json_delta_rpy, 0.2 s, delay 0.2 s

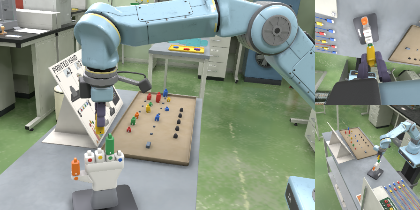R 679 156 1145, 3 -5 -100, 47 -88 6, 17. Base. Camera 472 745 1430, 13 -92 -37, -98 -17 7

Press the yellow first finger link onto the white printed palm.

{"arm": {"position": {"x": -0.4, "y": 0.5, "z": -10.8}, "grip": 0.00}}
